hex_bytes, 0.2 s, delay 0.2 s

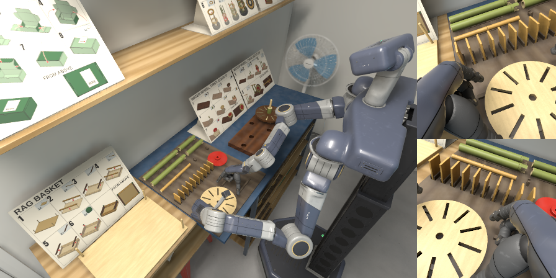R 69 934 686, -26 91 -33, -80 0 60, 72, tips 15 -12 123, 15 106 124, 6 44 74, -10 40 66, -22 39 60. L -26 934 561, 25 91 33, 80 0 -60, 71, tips 15 12 123, 15 -105 124, 7 -44 74, -10 -40 66, -21 -39 60. Base. Camera 990, -2 67 74, 100 2 0

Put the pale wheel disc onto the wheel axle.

7D67FF87980080080041B8008008008008008008008008008008008008008008007D37FA88C80080080041D800800800800800800800800800800800800800800800800800800
